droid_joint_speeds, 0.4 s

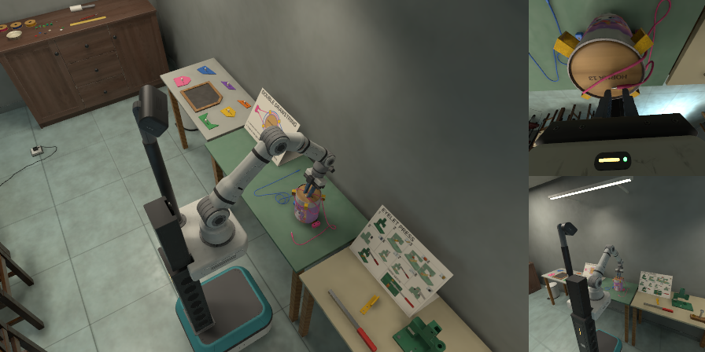R joints 2 43 94 -2 67 -3, 551 -20 216, -41 -2 -91, 5 -100 0, 19. Torso joints 611. Base. Camera -224 -936 1718, 33 57 -76, 86 -52 -2

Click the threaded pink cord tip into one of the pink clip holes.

[0.37, 0.13, -0.12, 0.76, 0.27, 0.92, 0.82, 0.000, 0.000, 0.000, 0.000]
